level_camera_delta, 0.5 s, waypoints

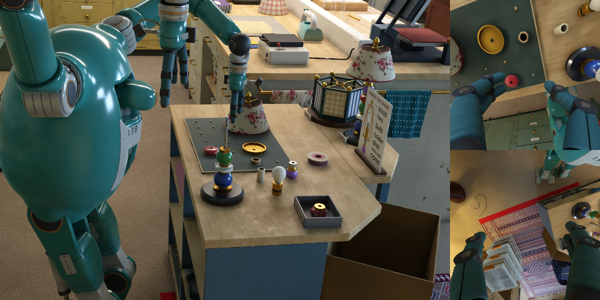R -87 402 1160, 0 100 0, 12 0 99, 126, tips 0 -75 146, 12 74 147, -12 74 147. L 73 702 1801, 0 100 0, -13 0 -99, 64, tips 0 41 145, 12 -40 146, -12 -40 147. Base. Camera 1651, 2 42 91, 100 -6 0

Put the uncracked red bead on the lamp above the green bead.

R500500500500500500500 L421620568500544500499t500500500i500500500m500500500 B500500500
